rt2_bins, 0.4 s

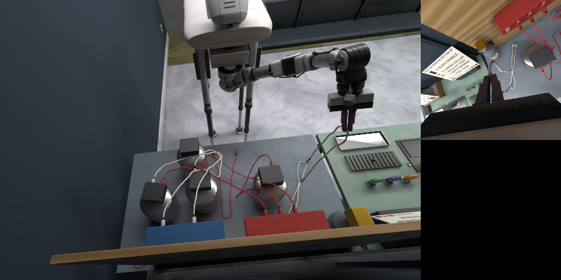R 786 324 1336, 48 14 -87, -24 -93 -29, 5. Base. Camera 1144 -114 1910, -54 -3 -84, 8 99 -9

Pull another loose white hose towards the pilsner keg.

0 128 128 128 128 128 128 255 128 128 128
